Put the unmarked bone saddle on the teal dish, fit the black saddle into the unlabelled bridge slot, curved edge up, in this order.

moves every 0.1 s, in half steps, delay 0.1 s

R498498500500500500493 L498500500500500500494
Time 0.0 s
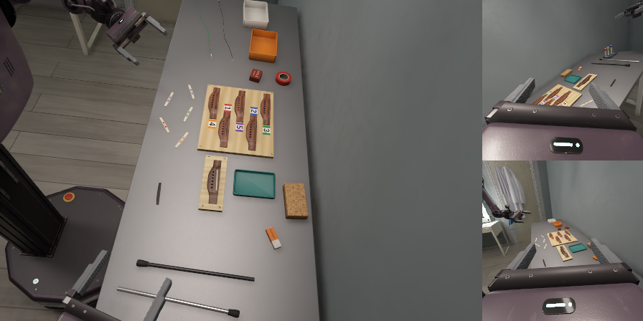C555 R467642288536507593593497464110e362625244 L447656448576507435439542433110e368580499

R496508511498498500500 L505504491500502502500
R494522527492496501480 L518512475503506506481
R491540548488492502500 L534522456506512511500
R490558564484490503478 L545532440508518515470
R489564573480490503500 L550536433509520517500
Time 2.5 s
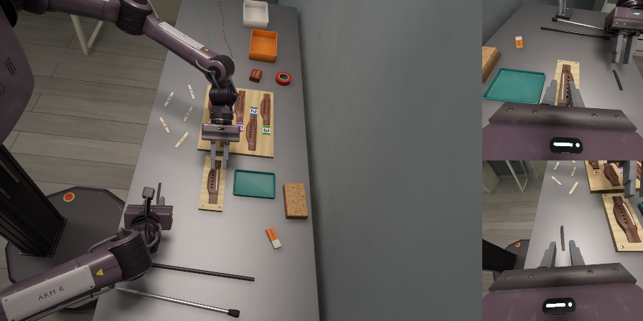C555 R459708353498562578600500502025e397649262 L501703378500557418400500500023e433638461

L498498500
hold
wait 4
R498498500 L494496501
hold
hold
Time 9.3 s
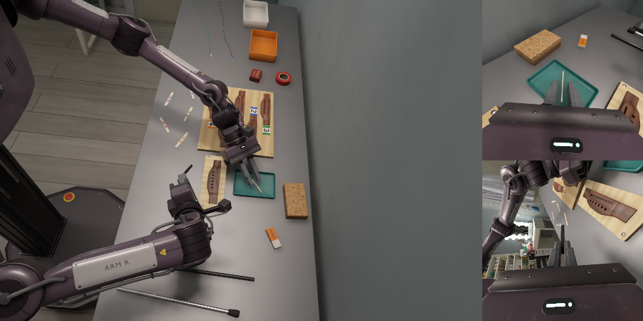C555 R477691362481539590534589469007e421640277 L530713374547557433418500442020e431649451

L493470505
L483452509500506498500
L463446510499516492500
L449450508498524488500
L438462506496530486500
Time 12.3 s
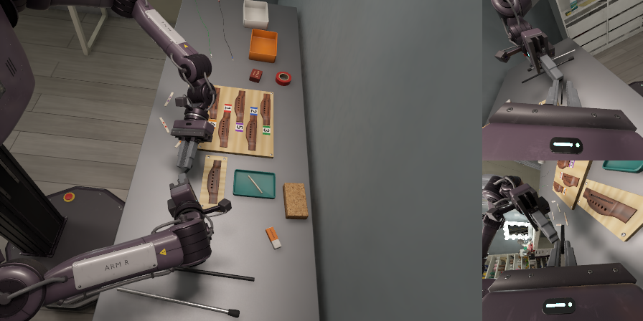C555 R477691362481539590535589469007e421640276 L477689367483535408416544532015e428634473

L499504494498500500500e508500489
hold
hold
L496500501500500500485
hold
hold
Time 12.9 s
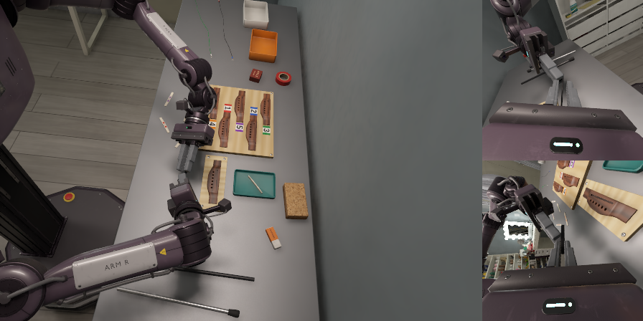C555 R477691362481539590535589469007e421640277 L477690366483534407416544532015e428634472

hold
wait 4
R498498500500500500513
hold
hold
hold
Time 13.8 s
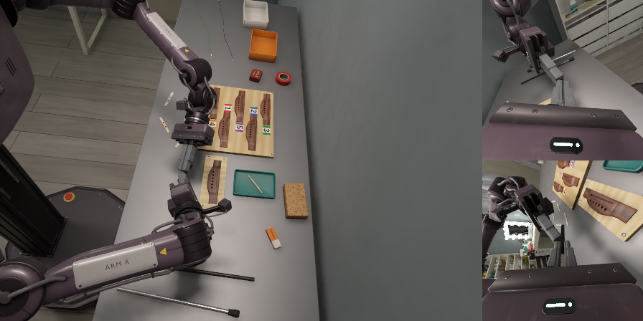C555 R477691362480539590534589469007e421640277 L477690366483534407416544532002e428634472

hold
hold
R499494492500500500504
R500488478
R506482461500500500506 L504500501502498502500
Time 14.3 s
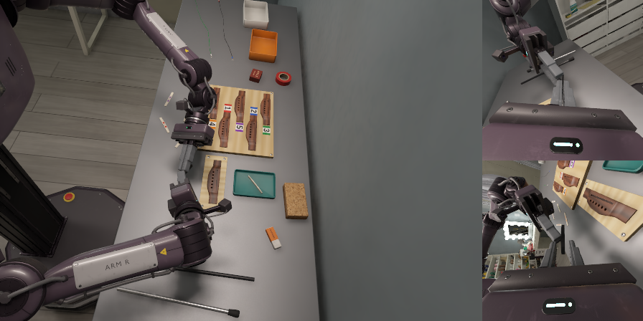C555 R478690361480539590534589469024e421639276 L477690366483534407416544532002e428634472

R509476444e509460482 L515504504507492505500e509492494
R510470436500500500507e510446476 L528510508512484510500e510490496
R511468431e511446480 L540514512516478514500
R511472442500500500503e513452492 L547518515519474515500
R507478456e514462498 L551520514519474517500
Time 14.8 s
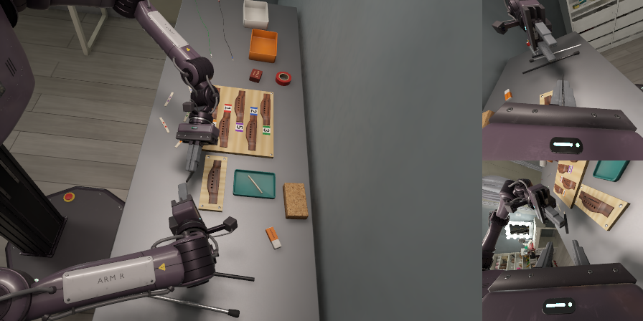C555 R481683344481539590534589469040e422627269 L484693368491542410409534524002e430632471

R504486475e511474502 L551520516519474517500
R500494490 L551520516521474517500
L543520513518476513500
L534524513516480512500
L522530509511484508500
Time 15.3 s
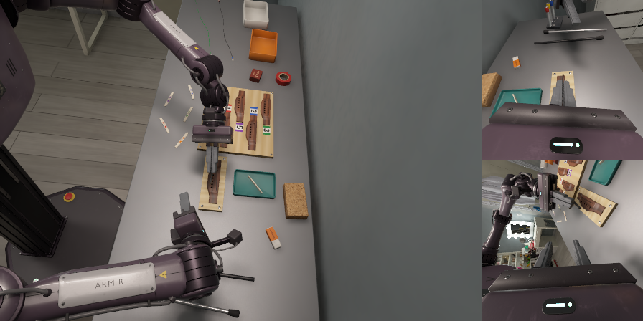C555 R483681339480539590534589469040e423624269 L498700372504557418401516506002e433631467

L509534505507490505500
L500528502
L498512502502498500500
hold
L496498501500500500500
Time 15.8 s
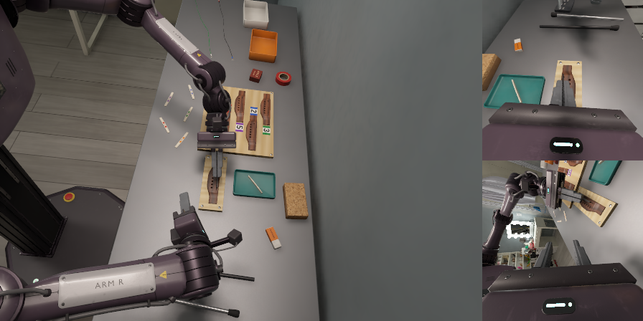C555 R482681339480539590534589469040e423624269 L500706373507561421401512500002e434633465

hold
hold
hold
R494498503
hold
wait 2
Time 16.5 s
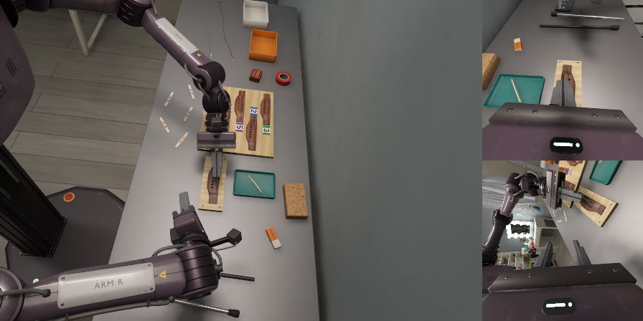C555 R482681339480539590534589469040e423624268 L500706373507561421401512500002e434633465

L498506500
L498510502498498500500
L498508500
L498504500
L496502501
L494502501
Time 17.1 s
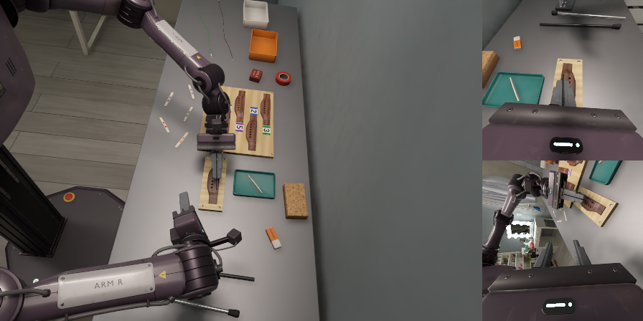C555 R482681339480539590534589469040e423624268 L500708373508560421401512499002e433634464

L494502501500500502500
L496502501501500506500
L498502500500500512500
L498502500503498516500
L498502500502498512500
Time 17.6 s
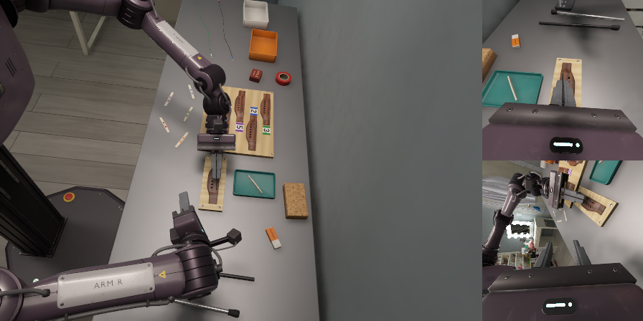C555 R482681339480539590534589469040e423624268 L500709373504561421400506499002e435634462

L498498498
hold
hold
L498498500502500502500
L498498498503500504500
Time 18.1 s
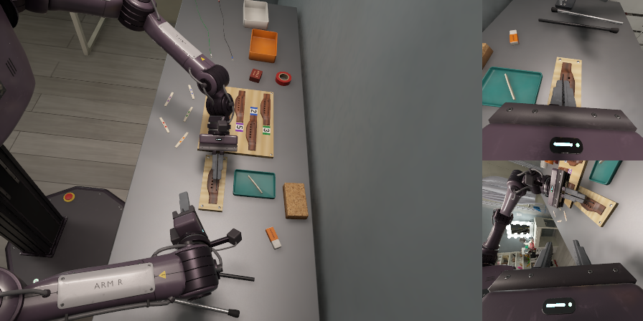C555 R482681339480539590534589469040e423624268 L500709373502562421400502499002e436634460

L497498496
L497498496498500500500
L498500498494500501500
L496502501490500500500
L496504501492500499500
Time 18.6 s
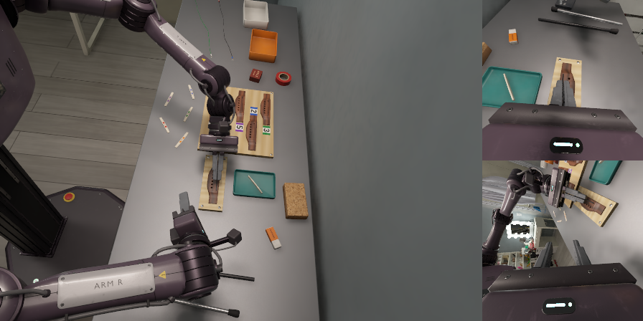C555 R482681339480539590534589469040e423624268 L500709372501560420400500498002e436635460

L496504503494500501500
hold
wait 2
L496502501502500500516
hold
hold
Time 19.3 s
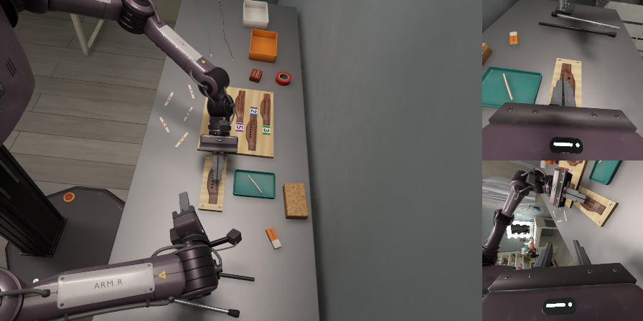C555 R482681339480539590534589469040e423624268 L500710372501557418400500498002e435636460

hold
hold
hold
L500492502
L501478504
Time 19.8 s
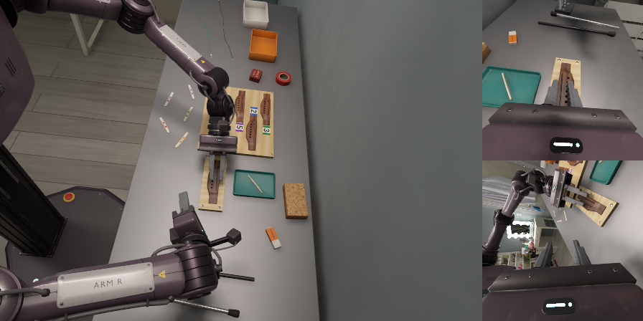C555 R482681339480539590534589469040e423624269 L500710373501557418400500499018e435635460

L501462516500500498509
L497452535
L496448549500500500509
L494448554
L497454547498500500504
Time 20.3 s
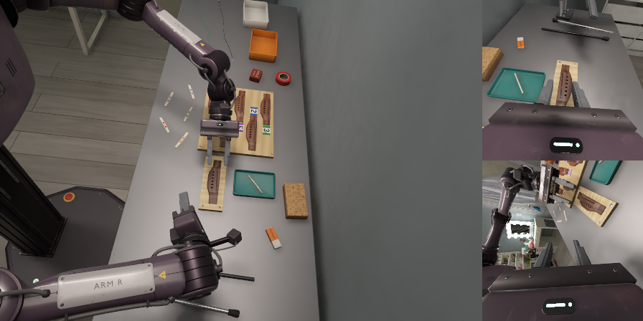C555 R482681339480539590534589469040e423624268 L500697382502558418400500498036e432629469

R496500501 L497466535
L497478521
L497490509
hold
hold
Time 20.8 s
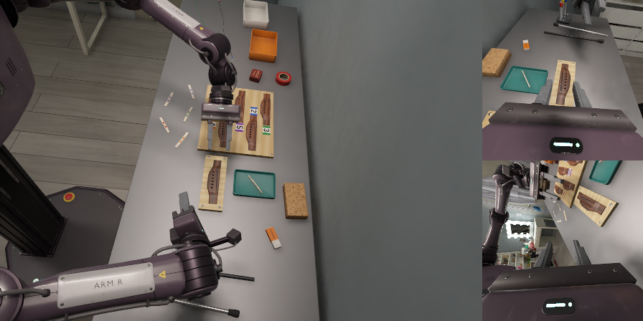C555 R482681339480539590534589469040e422624268 L500693388501557418400500498041e431626473

hold
hold
hold
hold
hold
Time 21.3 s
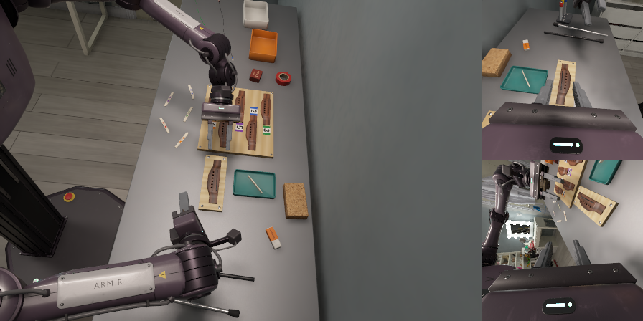C555 R482681339480539590534589469040e422624268 L500693387501557418400500498041e431626473

hold
hold
hold
hold
hold
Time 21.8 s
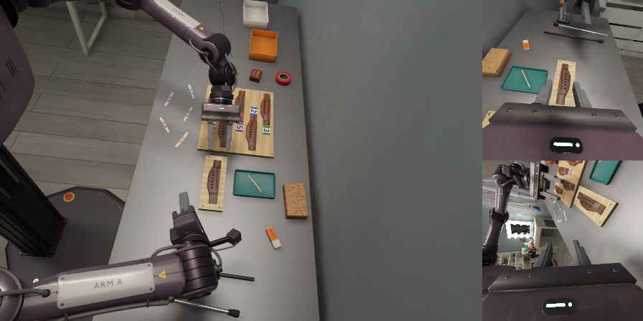C555 R482681339480539590534589469040e422624268 L500693387501557418400500498041e431626473

done
